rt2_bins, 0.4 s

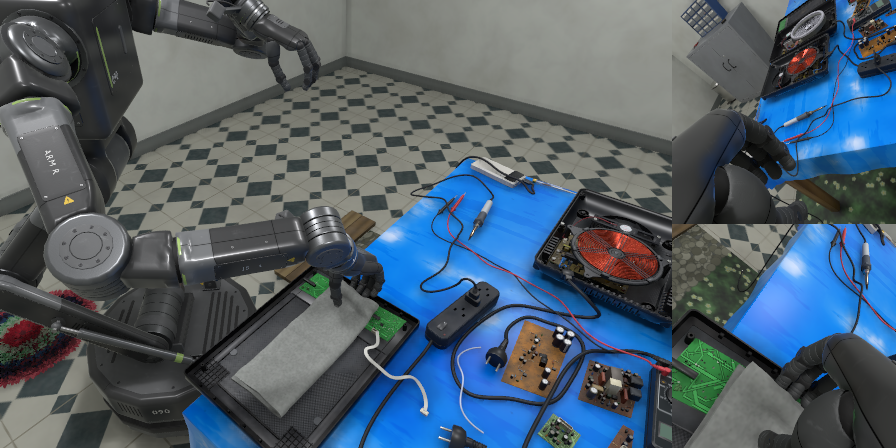R 506 -360 43, -8 -8 -99, 71 70 -11, 37, tips 15 20 124, 21 74 125, 4 71 125, -12 70 122, -29 72 110. L 436 -22 325, 16 -7 -98, -93 33 -17, 28, tips 15 -25 124, 21 -68 125, 4 -68 125, -12 -69 122, -28 -71 109. Camera 428 -914 667, 8 77 -63, 99 -10 0

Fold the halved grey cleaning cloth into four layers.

0 129 129 131 126 130 128 153 128 128 128 128 127 128 128 128 128 128 129 128 129 131 127 128 128 128 128 128 128 180 128 128 128 128 128 128 128 128 128 128 128 128 128 128 128
